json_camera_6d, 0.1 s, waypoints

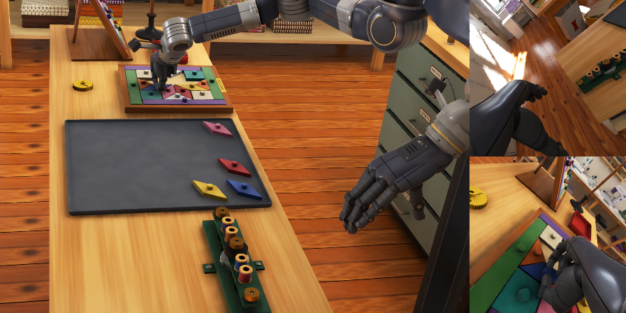R -209 -186 1945, -11 83 54, -29 -55 79, 2, tips 18 34 106, 19 58 108, 6 44 65, -10 42 58, -22 41 53. L 222 87 1070, -10 87 49, 97 -3 25, 96, tips 15 12 123, 21 -106 124, 4 -106 125, -13 -107 122, -28 -104 102. Base. Camera 827, 10 -87 -49
{"right": {"position": [-0.209, -0.186, 1.945], "rotation": [-0.951, 0.065, -0.301, -0.286, -0.549, 0.786], "gripper": 0.002, "thumb": [0.018, 0.034, 0.106], "index": [0.019, 0.058, 0.108], "middle": [0.006, 0.044, 0.065], "ring": [-0.010, 0.042, 0.058], "little": [-0.022, 0.041, 0.053]}, "left": {"position": [0.222, 0.087, 1.070], "rotation": [-0.227, -0.499, 0.836, 0.969, -0.029, 0.246], "gripper": 0.096, "thumb": [0.015, 0.012, 0.123], "index": [0.021, -0.106, 0.124], "middle": [0.004, -0.106, 0.125], "ring": [-0.013, -0.107, 0.122], "little": [-0.028, -0.104, 0.102]}, "base": [0.000, 0.000, 0.000]}

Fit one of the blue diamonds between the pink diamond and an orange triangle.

{"right": {"position": [-0.209, -0.185, 1.945], "rotation": [-0.948, 0.066, -0.311, -0.296, -0.542, 0.787], "gripper": 0.005, "thumb": [0.017, 0.031, 0.106], "index": [0.019, 0.060, 0.107], "middle": [0.006, 0.045, 0.065], "ring": [-0.010, 0.041, 0.059], "little": [-0.021, 0.041, 0.053]}, "left": {"position": [0.222, 0.088, 1.070], "rotation": [-0.227, -0.499, 0.836, 0.969, -0.028, 0.246], "gripper": 0.096, "thumb": [0.015, 0.012, 0.123], "index": [0.021, -0.106, 0.124], "middle": [0.004, -0.106, 0.125], "ring": [-0.013, -0.107, 0.122], "little": [-0.028, -0.104, 0.102]}, "base": [0.000, 0.000, 0.000]}
